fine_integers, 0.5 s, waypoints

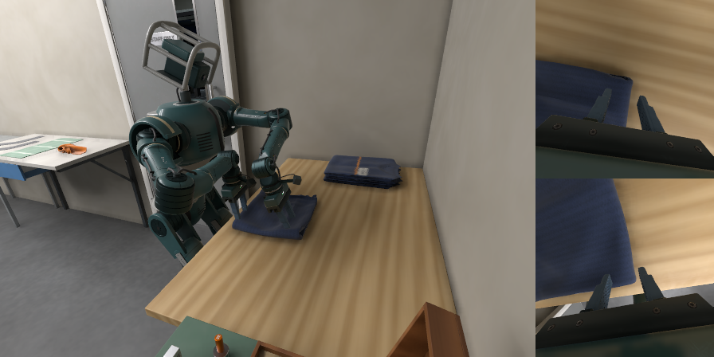R 277 -113 886, 9 7 -99, -2 -100 -7, 47. L 462 -114 885, 34 12 -93, -1 -99 -13, 46. Base. Camera 726 -881 1402, -36 84 -40, 93 37 -6
27724,-11330,88588,-30666,303,-1399,4719,46191,-11374,88487,-29734,446,-5202,4608,0,0,0

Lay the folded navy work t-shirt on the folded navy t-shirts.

27506,-11615,82665,-30133,388,-2880,4719,46140,-11314,82706,-29737,437,-5208,4608,-1,-4,0
